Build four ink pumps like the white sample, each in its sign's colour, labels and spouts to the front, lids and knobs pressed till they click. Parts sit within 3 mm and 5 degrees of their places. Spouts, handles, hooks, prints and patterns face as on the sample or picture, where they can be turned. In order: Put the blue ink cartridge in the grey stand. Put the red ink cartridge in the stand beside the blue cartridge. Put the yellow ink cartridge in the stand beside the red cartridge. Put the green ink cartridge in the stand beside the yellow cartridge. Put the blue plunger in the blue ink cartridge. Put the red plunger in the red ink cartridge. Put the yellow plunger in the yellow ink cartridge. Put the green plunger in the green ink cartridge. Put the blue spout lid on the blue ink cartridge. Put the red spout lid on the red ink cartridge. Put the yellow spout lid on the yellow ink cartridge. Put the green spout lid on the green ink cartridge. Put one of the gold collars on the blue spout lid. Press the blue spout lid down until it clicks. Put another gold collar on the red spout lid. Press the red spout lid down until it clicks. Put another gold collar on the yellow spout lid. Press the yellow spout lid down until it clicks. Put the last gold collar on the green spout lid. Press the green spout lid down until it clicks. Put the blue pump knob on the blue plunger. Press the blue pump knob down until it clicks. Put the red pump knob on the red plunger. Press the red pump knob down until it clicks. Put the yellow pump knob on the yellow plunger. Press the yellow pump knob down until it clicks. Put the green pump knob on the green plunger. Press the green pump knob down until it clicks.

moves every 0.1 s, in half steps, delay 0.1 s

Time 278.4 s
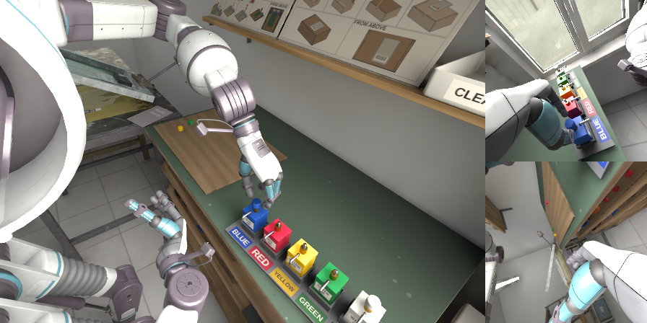C539 R445622362430451552510565576119t521486652i530630654m506630655e460604204 L515617365500600500428500570018t522469653i523415655m509446591e442538481

L476484525492500492500m500500501
L472498530491500492500
L478508526
L487510514495500496500
hold
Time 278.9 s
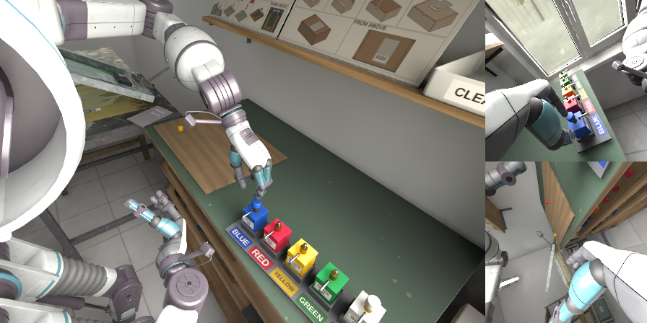C539 R445622362430451552511565576119t521486652i530630654m506630654e460604204 L510615371507600494429509569018t522469653i523415655m509446593e429538487

hold
hold
hold
hold
L499504502
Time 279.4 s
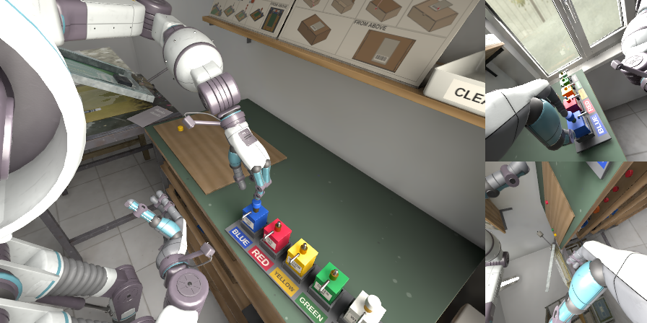C539 R445622362430451552510565576119t521486652i530630654m506630655e460604204 L510615371507600494429509569018t522469653i523415655m509446593e429538487

L501506503
L499510502
L499512502
L497520501
L497530503
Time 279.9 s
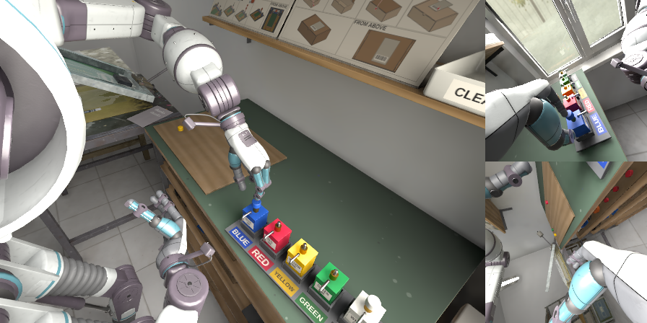C539 R445622362430451552511565576119t521486652i530630654m506630655e460604204 L510616371508599493429510569018t522469653i523415655m509446593e428540487

L494542504
L494548504
L494550504
hold
hold
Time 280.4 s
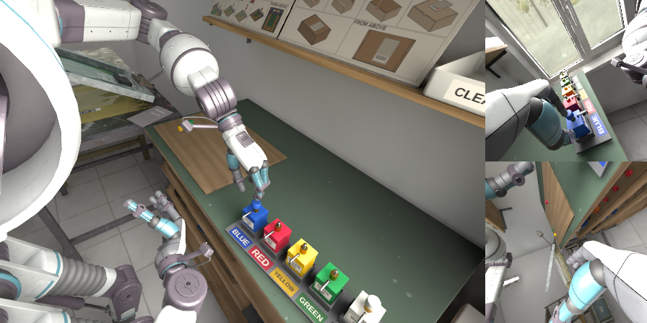C539 R444622362430451552511565576119t521486652i530630654m506630654e459604204 L510617371511599490429515569018t522469653i522414654m509446593e425542488

hold
L499532502i500502502
L499516502
L502502501e529474493
L502490501
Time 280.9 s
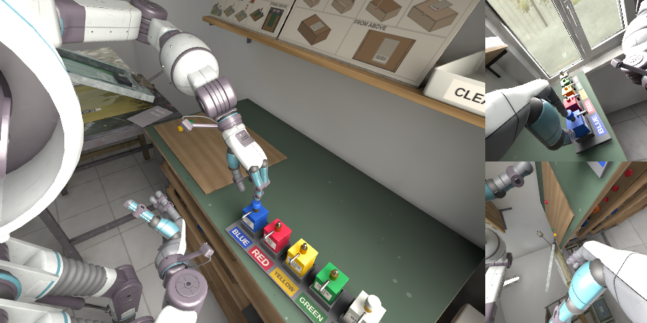C539 R445622362430451552510565576119t521486652i530630654m506630654e459604204 L510617371509599491429513569018t522469653i522414656m509446593e425541488

L501480503i501503500
L498470504i500501499
L497462523504496502500i500500499
L496464546501494503500
L494474582501492503500i500499500
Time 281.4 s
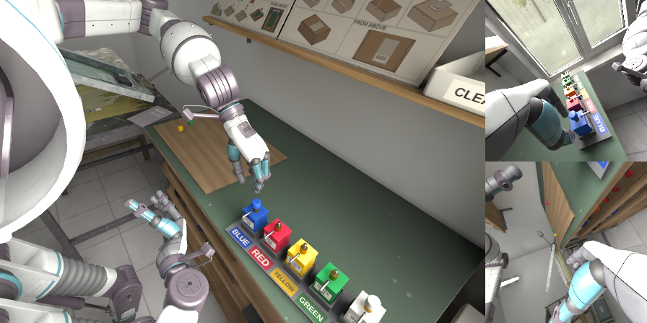C539 R445622362430451552510564576119t521486652i530630654m506630655e460604204 L509609376507600494427509568017t522469653i523416655m509446593e424534489

L491492609501490503500e416458530
L489508628501486503500e403466529
L489518634500484504500e401478523
L490526637500482504500e403488518
L490532637503480503500e413494511
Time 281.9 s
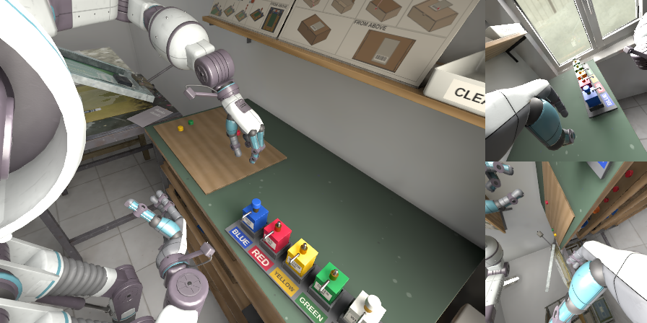C539 R445622362430451552511565576119t521486652i530630654m506630655e460604204 L507611406505600495419507559018t522469653i523416655m509446593e400527496

L490534637503480503500e421496508
L490534637503480503500e429498505
L490534637503480503500e434502502
L489534634503480503500e444502500
L489534634503480503500e451502499
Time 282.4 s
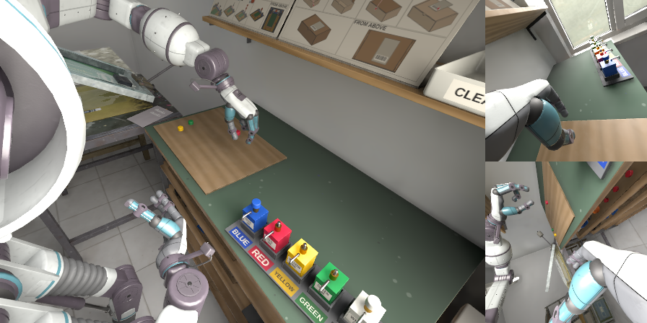C539 R445622362430451552511565576119t521486652i530630654m506630654e460604204 L504618437503600497411504546018t522469653i523416655m509446593e385526497

L489534634503480503500e460504498
L490536637503482503500e466506499
L489540634503484503500e475510498
L491540624504486502500e481512499
L493538610502488501500e492512499
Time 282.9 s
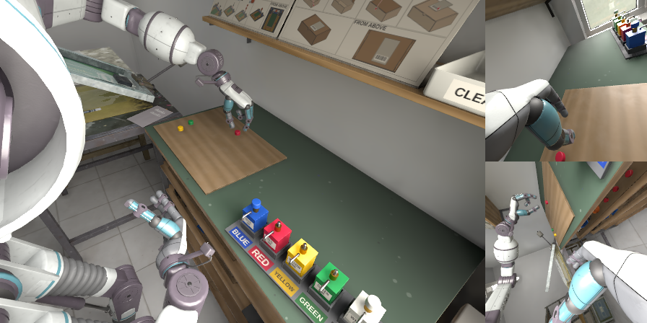C539 R445622362430451552511565576119t521486652i530630654m506630654e460604204 L502627471501600499405501531018t521469653i523416655m509446593e375528497

L491540587502490501500
L494536565502492501500
L495534537
L499524517
L500514504503498499500
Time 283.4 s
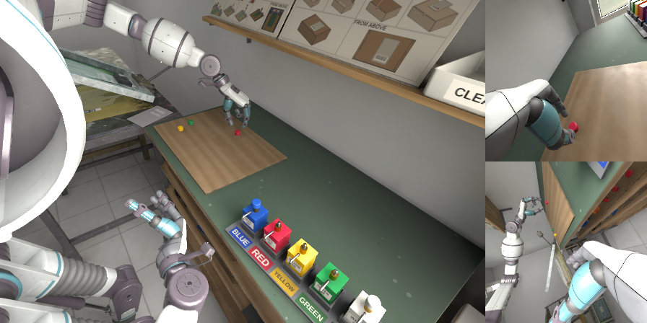C539 R445622362430451552511565576119t521486652i530630654m506630654e460604204 L500636488500600499403500525018t521469653i523416655m509446593e374532496

hold
hold
hold
L503508499
L505516498
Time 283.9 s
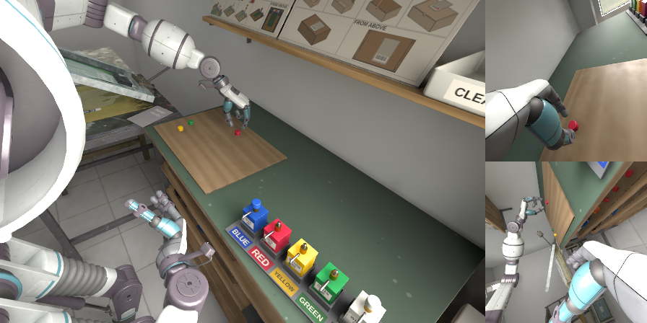C539 R445622362430451552510565576119t521486652i530630654m506630655e460604204 L500637489501600500403501524018t521469653i523416655m509446593e375532496

L506526496499500502500
L503530497
L501526498
L500518500
hold
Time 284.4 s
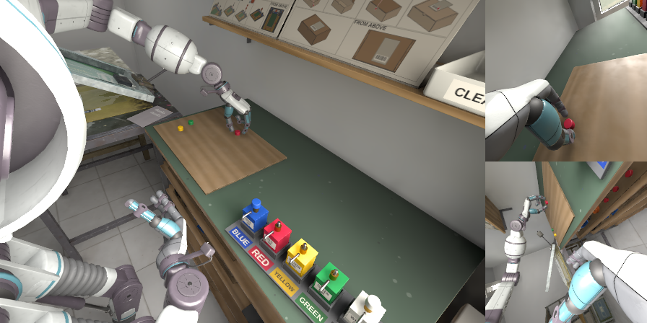C539 R445622362430451552510565576119t521486652i530630654m506630655e460604204 L501643488500600500403500524018t521469653i523416655m509446593e377535496

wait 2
Lt500499500i500502500
Lt500496500i500506500
hold
Lt500496500i501506500
Lt500497500i501506500
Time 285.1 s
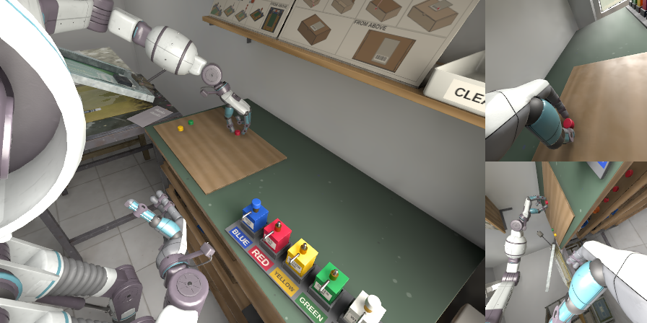C539 R445622362430451552510565576119t521486652i530630654m506630655e460604204 L501644488500600500403500524012t522465653i523421655m509446593e378535496

Lt500497500i501506500
Lt500499500i500503499
Lt501493498i501507497m500500497
Lt501487497i502512496m500501496
Lt501486496i502512496
